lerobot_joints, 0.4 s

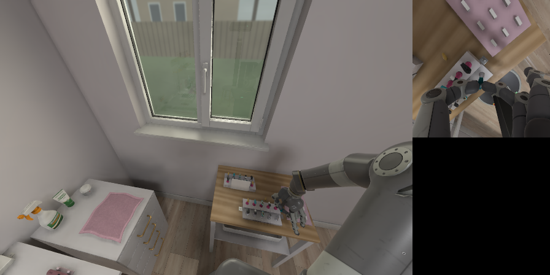R joints 30 33 22 121 -35 35 132, 500 -86 98, -1 -2 -100, -63 -78 2, 3, tips 0 -16 158, 30 99 174, 0 11 161, -30 104 173. Torso joints 768. Base. Camera 21 187 890, 74 28 -62, 35 -94 0
{"j1.pos": 29.6, "j2.pos": 33.1, "j3.pos": 21.9, "j4.pos": 121.5, "j5.pos": -35.0, "j6.pos": 35.2, "j7.pos": 131.6, "grip.pos": 2, "thumb_x.pos": 0.0, "thumb_y.pos": -15.8, "thumb_z.pos": 157.8, "index_x.pos": 30.3, "index_y.pos": 98.9, "index_z.pos": 174.5, "middle_x.pos": 0.0, "middle_y.pos": 10.7, "middle_z.pos": 160.7, "ring_x.pos": -30.3, "ring_y.pos": 103.7, "ring_z.pos": 172.9, "t1.pos": 768.4, "forward.pos": 0.0, "left.pos": 0.0, "turn_left.pos": 0.0}

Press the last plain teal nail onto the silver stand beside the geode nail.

{"j1.pos": 25.9, "j2.pos": 32.5, "j3.pos": 23.1, "j4.pos": 127.1, "j5.pos": -38.8, "j6.pos": 30.2, "j7.pos": 129.5, "grip.pos": 0, "thumb_x.pos": 0.0, "thumb_y.pos": -7.4, "thumb_z.pos": 153.3, "index_x.pos": 30.3, "index_y.pos": 95.5, "index_z.pos": 175.7, "middle_x.pos": 0.0, "middle_y.pos": -3.7, "middle_z.pos": 152.1, "ring_x.pos": -30.3, "ring_y.pos": 108.5, "ring_z.pos": 169.3, "t1.pos": 768.4, "forward.pos": 0.0, "left.pos": 0.0, "turn_left.pos": 0.0}
